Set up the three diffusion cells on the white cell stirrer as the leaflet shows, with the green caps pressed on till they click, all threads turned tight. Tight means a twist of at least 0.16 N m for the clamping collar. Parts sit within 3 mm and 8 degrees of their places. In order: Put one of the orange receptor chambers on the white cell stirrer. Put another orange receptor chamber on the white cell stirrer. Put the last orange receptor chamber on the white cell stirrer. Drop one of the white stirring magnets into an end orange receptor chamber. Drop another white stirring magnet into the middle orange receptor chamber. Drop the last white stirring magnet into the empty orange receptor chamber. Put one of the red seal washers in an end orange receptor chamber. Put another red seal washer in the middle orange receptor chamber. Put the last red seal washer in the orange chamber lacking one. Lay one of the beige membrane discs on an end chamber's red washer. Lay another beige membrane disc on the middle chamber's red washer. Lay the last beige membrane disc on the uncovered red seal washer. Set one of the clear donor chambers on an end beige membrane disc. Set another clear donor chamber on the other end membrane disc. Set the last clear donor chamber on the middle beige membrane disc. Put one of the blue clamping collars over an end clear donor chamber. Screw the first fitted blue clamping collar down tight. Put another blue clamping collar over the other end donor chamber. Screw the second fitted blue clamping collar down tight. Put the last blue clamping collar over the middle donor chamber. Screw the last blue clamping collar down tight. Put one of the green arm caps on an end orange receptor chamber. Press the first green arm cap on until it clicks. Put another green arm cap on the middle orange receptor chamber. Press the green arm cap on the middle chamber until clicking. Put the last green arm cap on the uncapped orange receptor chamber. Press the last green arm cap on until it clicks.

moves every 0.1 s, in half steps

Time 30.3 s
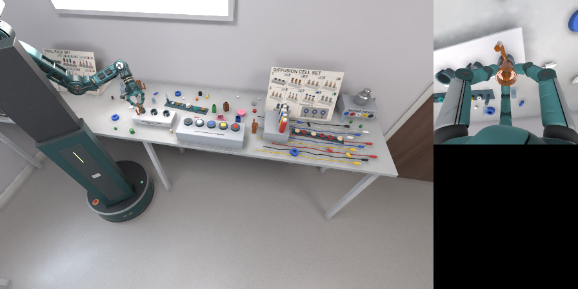C552 R364722501501600498442502582031t500477652i521512652m478512652e294674488

R500510500
hold
hold
R500500500
hold
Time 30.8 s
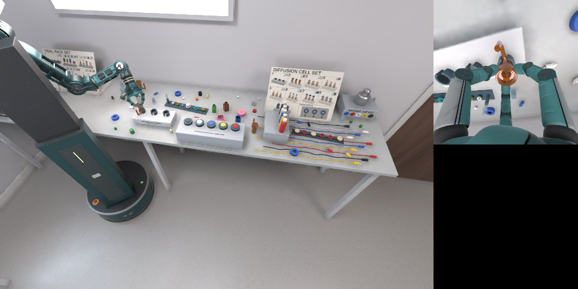C552 R364722501501600498442502582031t500478652i521512652m478512652e294674488

hold
R500500500
hold
hold
R500500500
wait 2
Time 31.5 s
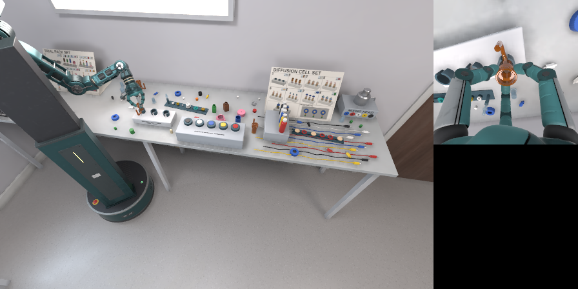C552 R364722501501600498442502582032t500477652i522512652m478513652e294674488

Rt500510496i486493494m514492494
Rt500501500i499499500m501499500
Rt500499500i501500500m499500500
Rt500499500i501501500m499501500
Rt500498499i501501499m499501499
Rt500498500i502501500m498501500
Rt500492500i506503500m494503500
Ri505503500m495503500
Rm497502500
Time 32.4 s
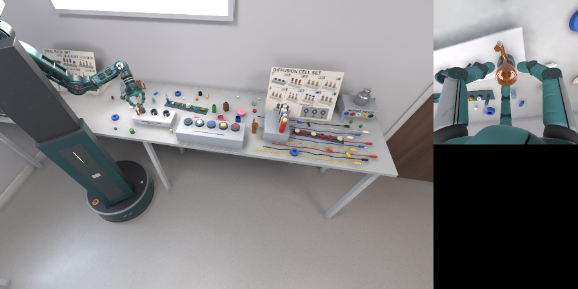C552 R364722501501600498442502582048t500468652i528516652m472516652e294674488

Ri501501500
hold
hold
R496478510500496500500t500497500i503502500m497502500
R493456521500490500500
R487454538500480500500m498501500
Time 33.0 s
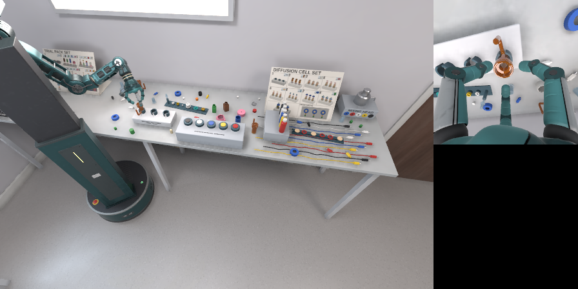C552 R363716504501600498438502579055t500464652i531518652m469518652e294674489

R482468552500470500500
R477482562499464501500
R479492566500462503500
R479498569501460501500
R479500569501460501500
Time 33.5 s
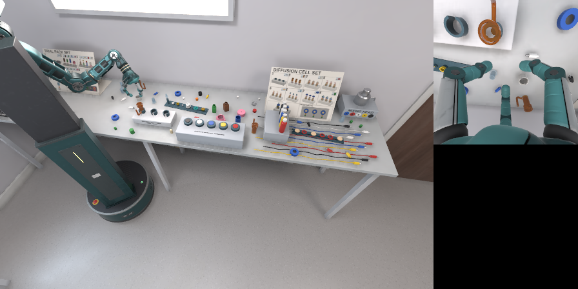C552 R357713520501600498416501554056t500464652i532518652m469518652e291674494

R476500569500460500500
R476500569501460501500
R476500569501460501500
R477500571501462501500
R477500571501462501500
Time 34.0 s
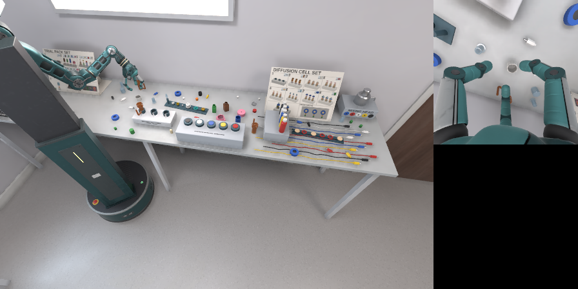C552 R351713538500600498402500522056t500464652i532518652m469518652e288673499

R477500571503460500500
R476500572503460500500
R474500574500460500500
R476500575500462500500
R476500575501462501500
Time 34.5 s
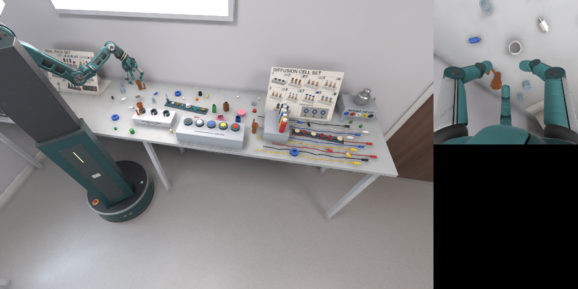C552 R345713557500600498401500487056t500464652i532518652m469518652e287671505

R476500575501462501500
R474502576503460500500
R476512575503460500500
R477526571501464501500
R482544555501470501500
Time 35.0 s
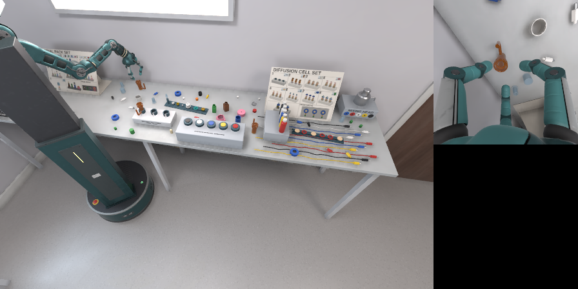C552 R339717576500600499411499454056t500464652i532518652m469518652e287666514

R486556537501476499500
R493556518501486499500
R497544508
R499526501
hold
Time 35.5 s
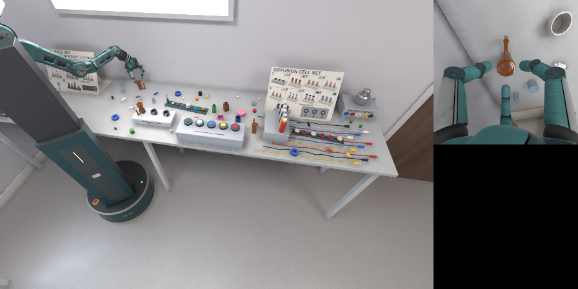C552 R338728580500600499416500446056t500464652i532518652m469518652e287665516

hold
hold
R504512499501498501500
R507526496
R506532497
R501526499
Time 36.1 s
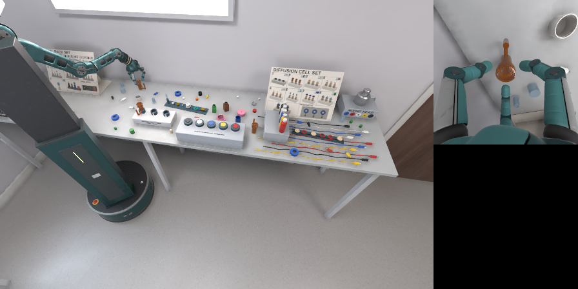C552 R338732580499600500416499446056t500464652i532518652m469518652e288665516

R500514500
hold
hold
hold
Rt500504500i496498500m504498500
hold
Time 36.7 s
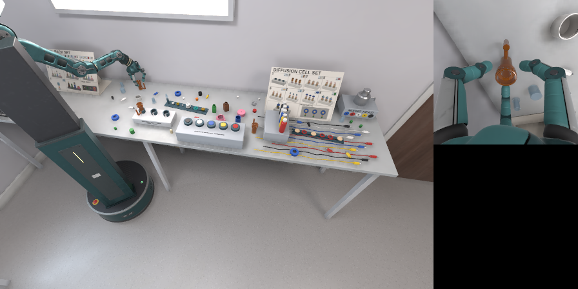C552 R339734580500600500416500446054t500465652i531518652m469518652e288665516

Rt500504500i496498500m504498500
Rt500504500i496498500m504498500
Rt500504500i496498500m504498500
Rt500504500i496498500m504498500
Rt500504500i496498500m504498500
